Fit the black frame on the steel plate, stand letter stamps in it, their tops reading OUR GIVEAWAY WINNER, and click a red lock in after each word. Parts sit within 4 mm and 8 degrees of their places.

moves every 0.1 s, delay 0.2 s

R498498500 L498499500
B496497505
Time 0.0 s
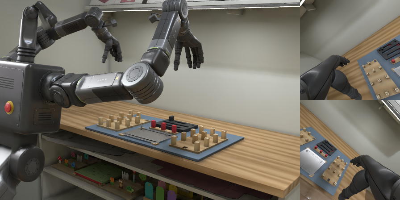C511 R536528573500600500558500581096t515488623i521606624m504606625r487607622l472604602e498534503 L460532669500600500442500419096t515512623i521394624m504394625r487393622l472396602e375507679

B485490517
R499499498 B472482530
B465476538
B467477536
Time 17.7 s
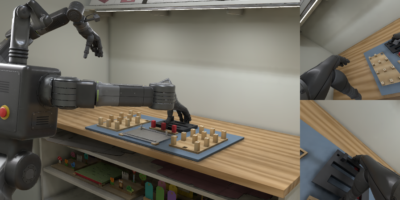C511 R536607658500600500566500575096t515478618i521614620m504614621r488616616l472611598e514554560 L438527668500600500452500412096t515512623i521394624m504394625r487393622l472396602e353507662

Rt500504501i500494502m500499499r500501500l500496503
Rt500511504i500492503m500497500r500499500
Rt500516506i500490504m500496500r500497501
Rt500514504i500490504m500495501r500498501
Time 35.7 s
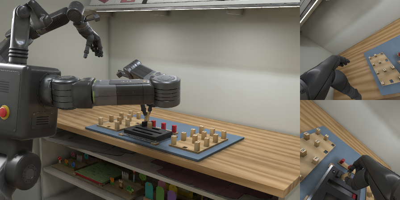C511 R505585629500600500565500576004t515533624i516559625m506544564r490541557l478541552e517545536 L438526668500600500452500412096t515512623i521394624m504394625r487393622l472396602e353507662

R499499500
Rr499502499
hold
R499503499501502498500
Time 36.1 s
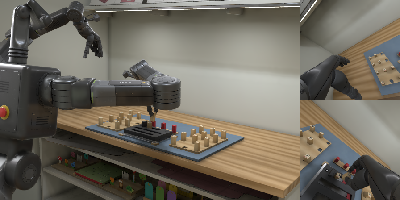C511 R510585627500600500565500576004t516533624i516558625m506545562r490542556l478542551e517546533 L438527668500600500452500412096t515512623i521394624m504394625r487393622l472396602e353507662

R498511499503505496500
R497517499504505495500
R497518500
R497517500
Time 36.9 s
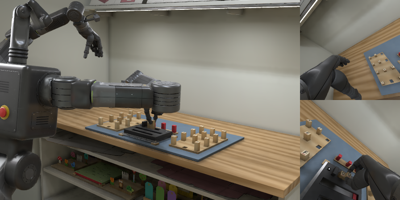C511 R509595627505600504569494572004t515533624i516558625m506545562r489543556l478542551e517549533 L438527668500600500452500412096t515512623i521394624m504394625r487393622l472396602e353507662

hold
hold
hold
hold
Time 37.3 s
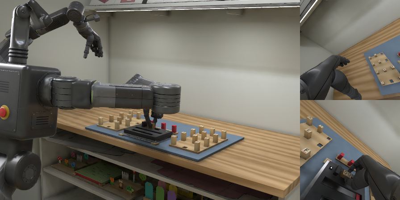C511 R509598628505600504569493572004t516533624i516558625m506545562r489543556l478542551e517550533 L438526668500600500452500412096t515512623i521394624m504394625r487393622l472396602e353507662

Rt502508498i501493498
R499499500t500503499i500497499
Rt500499500i500501500
R499498500t500499500i500501500
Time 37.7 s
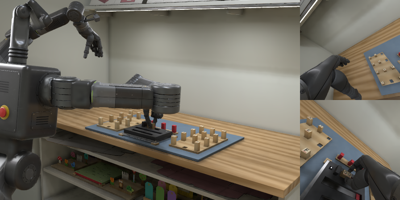C511 R509598627505600504569494572004t516533624i516559625m506545562r489543556l478542551e517550533 L438527668500600500452500412096t515512623i521394624m504394625r487393622l472396602e353507662

Rt500499500i500502500
R499497500t500498500i500502500
R498492499t500494500i499506500m500500502r500499501l500499501
R499486499i499506500l500500503
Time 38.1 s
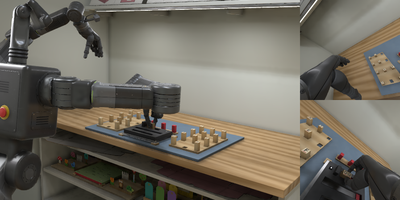C511 R509598628505600504569494572007t515531624i516561625m506545562r489543556l478542551e517550533 L438527668500600500452500412096t515512623i521394624m504394625r487393622l472396602e353507662

R503483498t500497500i499505500m500499507r500498506l500499504
R509484496499499501500m500499504r500499504l501498506
R522489490m500499507r500498506
R534493485499499501500m500500505r500499505l501500502
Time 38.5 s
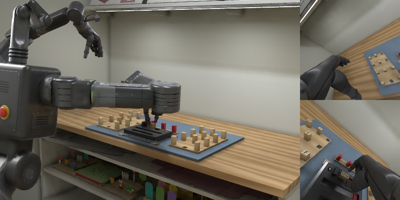C511 R509594627505600504569493572015t515525624i515567625m507544566r490542558l478541554e517549533 L438527668500600500452500412096t515512623i521394624m504394625r487393622l472396602e353507662

R543498481m500500505l500500502
R546500480500499501500
R548501480499499501500r500500501
R547500481499499501500l501499501
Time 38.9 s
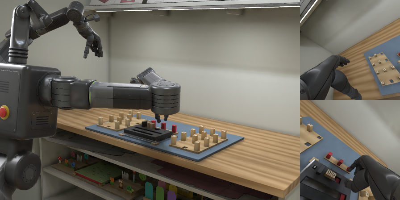C511 R522591622504600502568496573015t515525624i515568625m507543573r490540565l478540558e516549524 L438526668500600500452500412096t515512623i521394624m504394625r487393622l472396602e353507662

R547500481
R547500480500498500500
R547500479499498500500
R545501481499499501500
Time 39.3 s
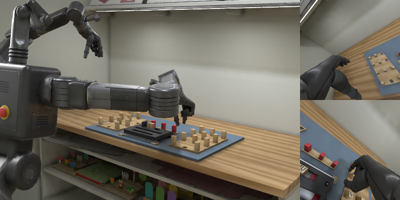C511 R542592614502600501567498574015t515525624i515568625m507543574r490540566l479539560e514549517 L438527668500600500452500412096t515512623i521394624m504394625r487393622l472396602e353507662

R535505485e501498501
R525508489500499500500e500498500
R512505495
R503501498
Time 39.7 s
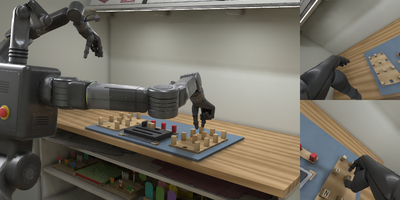C511 R560594606500600500566500575015t515525624i515568625m507543574r490540566l479539560e514549515 L438527668500600500452500412096t515512623i521394624m504394625r487393622l472396602e353508662

hold
hold
hold
R499505500t500504500i500495500
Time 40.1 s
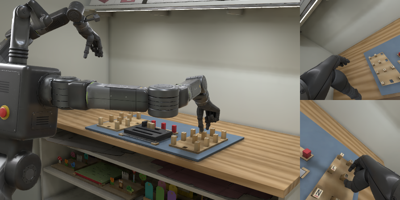C511 R563595605500600500565500576015t515525624i515568625m507543574r490540566l479539560e514549515 L438526668500600500452500412096t515512623i521394624m504394625r487393622l472396602e353508662

R499511500
R499511499t500504500i500495500
R498506499t500504500i501495500
R498501500500500500500i501495500
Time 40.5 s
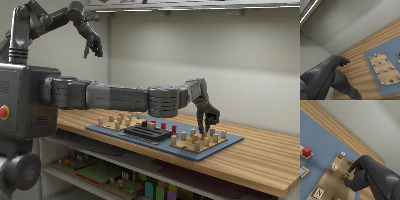C511 R563598605500600500565500576010t515529624i515564626m507543574r490540566l479539560e514549515 L438527668500600500452500412096t515512623i521394624m504394625r487393622l472396602e353508662

R499498500t500503500i501495500
R499491500t500499500i500499500
R498483500t500504499i500495498m500500499r500500499l500500499
R497472500t501509498i501491497m500500497r500500497l501500497
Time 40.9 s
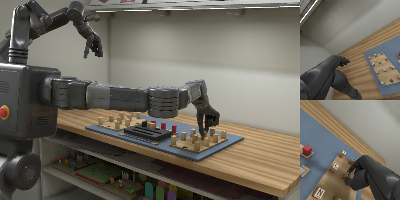C511 R563599605500600500565500576005t515531624i516560626m507543574r490540566l479539560e514549515 L438527668500600500452500412096t515512623i521394624m504394625r487393622l472396602e353508662

R493466502t501512496i502490496
R477469508m500500497r500500497l501501497
R459479515t501512497i502489497m500500497r500500497l501500497
R448490519i501489497m500500497l500500498
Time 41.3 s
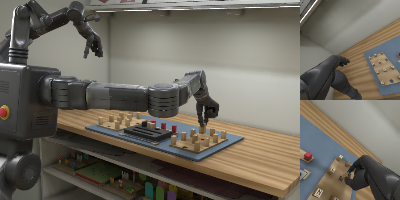C511 R561589606500600500565500576004t515532624i516559625m507544571r490540563l479539557e514548515 L438527668500600500452500412096t515512623i521394624m504394625r487393622l472396602e353508662

R444495520t501510497m500500497r500500497l500500498
R444498520
R444499520m500500497r500501497l500501498e504496516
R445500520499501501500
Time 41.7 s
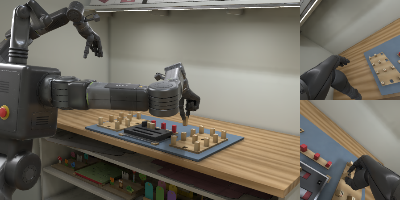C511 R541585614501600500565499576003t515533624i516559626m507544568r490540560l479539554e514548517 L438527668500600500452500412096t515512623i521394624m504394625r487393622l472396602e353508662

R448499519t501511497m500500497l500501498
R455499516
R465499512500500500500m500501498r500501499l500501499
R479499507
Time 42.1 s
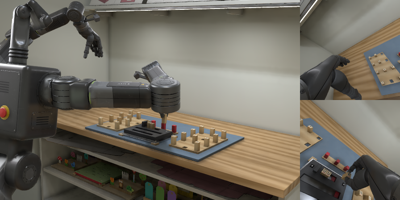C511 R520585622500600499566500575004t515532624i516559626m507544564r490540557l478541552e516547524 L438527668500600500452500412096t515512623i521394624m504394625r487393622l472396602e353508662

hold
Rr500502499
R499498499
hold
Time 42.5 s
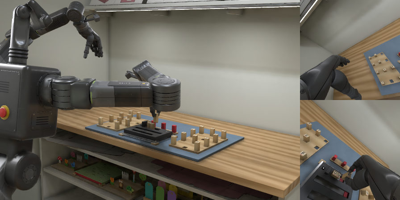C511 R513585624500600500566500575004t515532624i516559626m507545563r490541557l478541551e517546530 L438527668500600500452500412096t515512623i521394624m504394625r487393622l472396602e353508662

R498502500501501499500
R499510499503503498500
R498516499503503498500
R497517501
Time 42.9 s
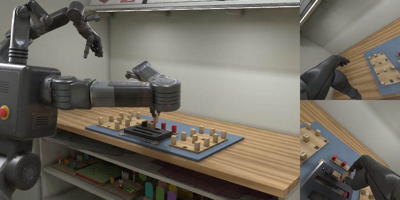C511 R513586624501600501567499575004t515532624i516559626m507545563r490543556l478541551e517547529 L438526668500600500452500412096t515512623i521394624m504394625r487393622l472396602e353507662

R496516502
R496516502
R497514501
R498511500
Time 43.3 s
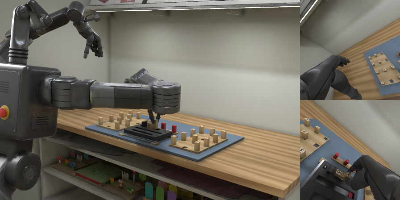C511 R512594625502600502568497573004t515533624i516559626m507545563r490543556l478541551e517549529 L438527668500600500452500412096t515512623i521394624m504394625r487393622l472396602e353508662

R499506499
R499502499
hold
hold
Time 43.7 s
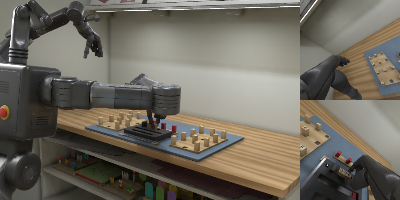C511 R512598625502600503568497573004t515533624i516558626m507545563r490543556l478541551e517550529 L438527668500600500452500412096t515512623i521394624m504394625r487393622l472396602e353508662

R499499500t501508498i501492497
Rt500503499i500497499
Rt500499500i500501500
Rt500499500i500501500
R499498499t500498500i500502500
R499497499t500498500i500502500e500496500
R499492500t500495500i499507500m500500502r500499501l500499501
R499486500t500495500i499507500m500500504r500497503l500499504
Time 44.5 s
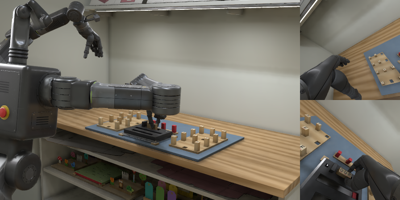C511 R512598625502600503568497573007t515530624i516561626m507545563r490543556l478541551e517550529 L438527668500600500452500412096t515512623i521394624m504394625r487393622l472396602e353508662

R503482499t500497500m500499504r500498506l500499503
R511483497m499499507l501499506
R525488494500499500500m499500504r500500503l501499504
R539494491m500501504r500500502l501499504
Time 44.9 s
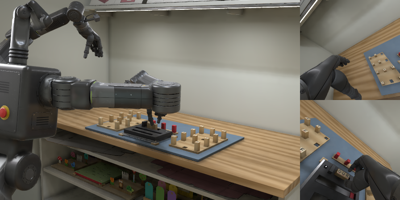C511 R512594625502600503568497573015t515526624i515568626m507544567r490540559l478540554e517548529 L438526668500600500452500412096t515512623i521394624m504394625r487393622l472396602e353508662

R549498489499499500500m500500502r500500502
R552500489m500500502r500500502
R553500489500499500500m500500502r500500502
R553500488m500500502r500500502
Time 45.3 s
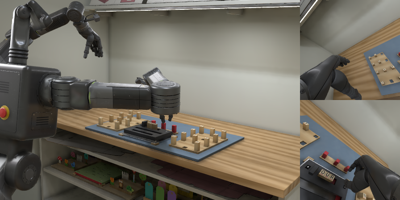C511 R527591622502600502567498574016t515525624i515569626m506544572r490540563l479539559e516548523 L438526668500600500452500412096t515512623i521394624m504394625r487393622l472396602e353508662

R554499488500500500500e500498500
R553499488499499500500e501498505
R553499489e502497509
R553501489
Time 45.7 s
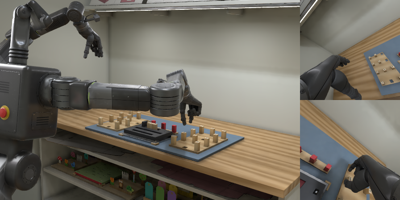C511 R549592617501600501566499575016t515525624i515569626m506544574r490540566l479539560e515549521 L438527668500600500452500412096t515512623i521394624m504394625r487393622l472396602e353508662

R553500489500500500500
R551501488
R541504490500499500500
R527507493
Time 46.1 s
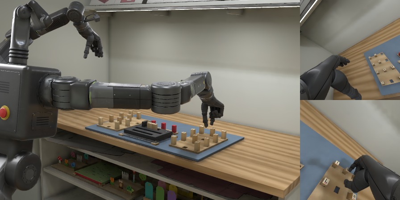C511 R572592612500600500566500576016t515525624i515569626m506544574r490540566l479539560e516548526 L438527668500600500452500412096t515512623i521394624m504394625r487393622l472396602e353508662

R513505497
hold
hold
R498499499
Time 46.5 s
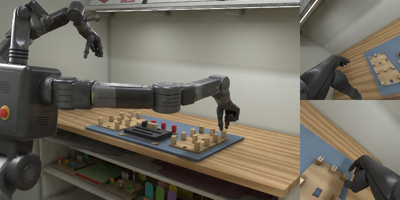C511 R585595609499600500565501576016t515525624i515569626m506544574r490540566l479539560e517549533 L438527668500600500452500412096t515512623i521394624m504394625r487393622l472396602e353508662

hold
R499503500t500504501i500494500
R498508500
R498511500t500505500i500494500
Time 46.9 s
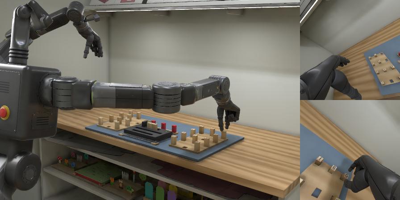C511 R585595609500600500565500576016t515525624i515569626m506544574r490540566l479539560e517549533 L438526668500600500452500412096t515512623i521394624m504394625r487393622l472396602e353508662

R498508500t500506500i501494500
R499503500t500506500i501494500
R498500500t500505500i501493500
R498496500t501504498i501495498
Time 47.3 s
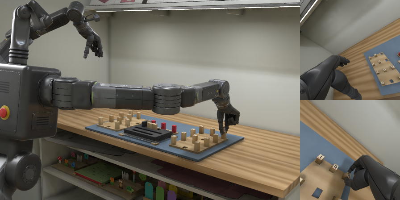C511 R585599610500600500565500576006t515531625i515561626m506544574r490540566l479539560e517551533 L438527668500600500452500412096t515512623i521394624m504394625r487393622l472396602e353508662

R499489499t501508497i501491496m500500498r500500498l500501498
R498479500t502513495i502488495m500500497r500500497l501500497
R497469500i502489496m500500497l501500497
R487467502m500500497r500500497l501500497
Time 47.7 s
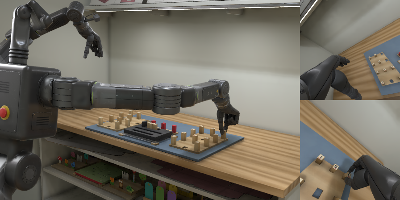C511 R585598610500600500565500576004t515532625i516559626m506544574r490540565l479539559e517550533 L438527668500600500452500412096t515512623i521394624m504394625r487393622l472396602e353508662

R470472505t501511497m500500497r500500497
R455482508m500500497l500500498
R448491510m500500497r499500497l500500498e497497480
R445497511e497497483
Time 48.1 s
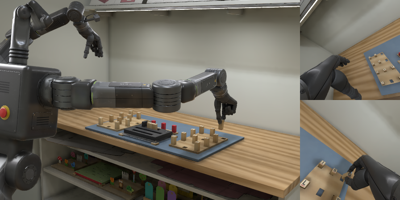C511 R580587611500600500565500576003t515533624i516559625m506544570r491540561l480539555e517548530 L438527668500600500452500412096t515512623i521394624m504394625r487393622l472396602e353508662

R444499511m500500497r500501497l500501498e498498489
R445499511e499499494
R445499512m500500497
R445499511m500501498r499501499l500501499
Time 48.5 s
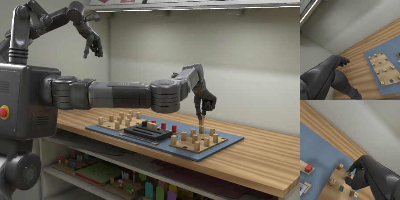C511 R558585615500600500565500576003t515533624i516559625m507544566r490540558l479540553e516547523 L438527668500600500452500412096t515512623i521394624m504394625r487393622l472396602e353508662

R445499510
R445499511
R445499511t502511497m500500499r500501499l500501499
R445499511499500500500
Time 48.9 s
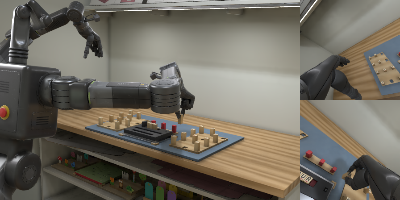C511 R536585620500600500565500576004t515533624i516559625m507545563r490541557l478541552e516547522 L438527668500600500452500412096t515512623i521394624m504394625r487393622l472396602e353508662

R445499511e503495522
R445499511
R447498510
R453499509
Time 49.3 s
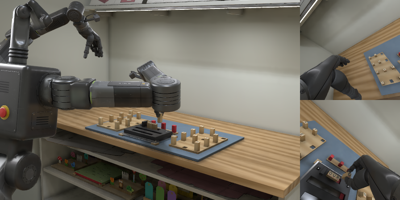C511 R514585625500600500565500576004t515533624i516559625m507545563r490542556l478542551e517546529 L438527668500600500452500412096t515512623i521394624m504394625r487393622l472396602e353508662

R460499508
R472499505
hold
R496498500
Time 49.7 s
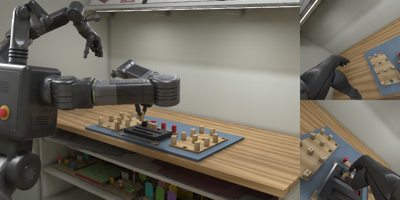C511 R495585629500600500565500576004t516533624i516559625m507545563r490542556l478542551e517545541 L438527668500600500452500412096t515512623i521394624m504394625r487393622l472396602e353508662

hold
hold
R499507500499502500500
R499515500499504499500
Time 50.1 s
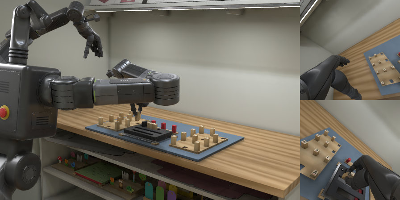C511 R492585629500600500565500576004t516533624i516559625m507545562r490542556l478542551e517544543 L438527668500600500452500412096t515512623i521394624m504394625r487393622l472396602e353508662

R499520499499503499500e500504503
R499518499
R498516500
R498515500
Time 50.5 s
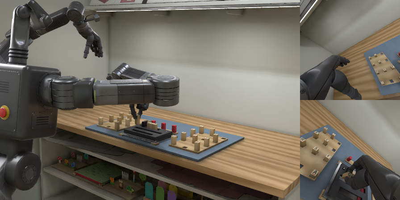C511 R492591629501600498568501574003t516533624i516558625m507545562r490542556l478542551e517546544 L438527668500600500452500412096t515512623i521394624m504394625r487393622l472396602e353508662

R498511500500500500500
R498507500
R499503500
hold
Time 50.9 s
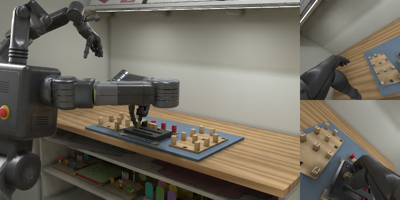C511 R492597629501600498568501573003t516533624i516558625m507545562r490542556l478542551e517548544 L438527668500600500452500412096t515512623i521394624m504394625r487393622l472396602e353507662

hold
hold
Rt501506498i501494498
R499498499t500501500i500499500
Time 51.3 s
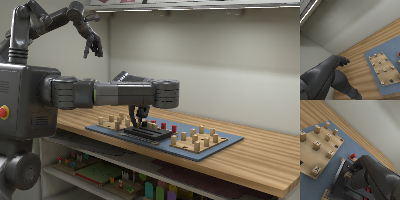C511 R492598629500600498568501573004t516533624i516559625m507545562r490542556l478542551e517548545 L438527668500600500452500412096t515512623i521394624m504394625r487393622l472396602e353507662

Rt500499500i500501500
Rt500499500
R498498500t500498500i500501500
R498497500t500497500i500502500
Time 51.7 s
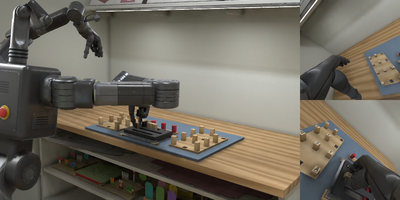C511 R492598629500600498568501573006t515532624i516561626m507545562r490542556l478542551e517548544 L438527668500600500452500412096t515512623i521394624m504394625r487393622l472396602e353508662

R498492500t500493500i499507500m500499504r500500503l500498503
R499487499t500495500r500499504l500499503
R503483497m500499508r500498507l501498506
R509483494m500500505r500499505l500500504
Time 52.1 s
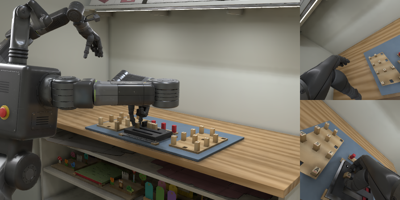C511 R492596629500600498568501573013t515526624i516565626m507544565r490542558l478541552e517548545 L438527668500600500452500412096t515512623i521394624m504394625r487393622l472396602e353508662

R521488487500499500500m500501504
R532494479m500500502r500500502l500500502
R540498474m499500502r500500502
R543500472501499500500m499500502r500500502
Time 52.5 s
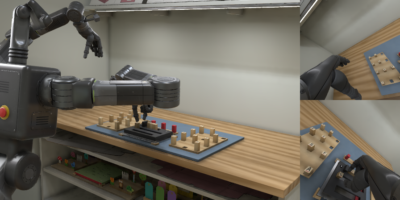C511 R498591626500600498567501574016t515525624i515568626m507544571r490541563l478540557e517546539 L438527668500600500452500412096t515512623i521394624m504394625r487393622l472396602e353507662

R543501472m500500502l501500501
R544500472
R544499472m500500501l500499501
R544500472l500499501
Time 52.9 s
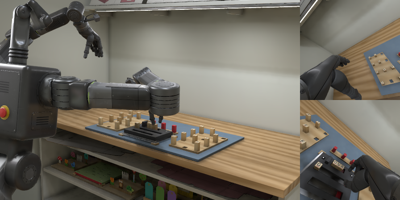C511 R516592614500600499566501575016t515525624i515568626m506544573r490541566l479540559e515548521 L438526668500600500452500412096t515512623i521394624m504394625r487393622l472396602e353508662

R544501471500499500500
R543500472501499500500
R544499472
R542501473
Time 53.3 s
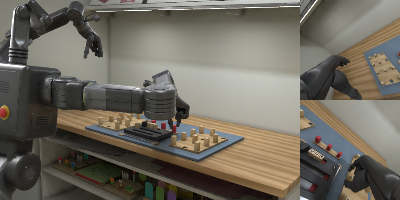C511 R534592603500600499566501575016t515525624i515568626m506544574r490541566l478539560e511548507 L438527668500600500452500412096t515512623i521394624m504394625r487393622l472396602e353508662

R533505478500499500500
R523508485
R511506492
hold
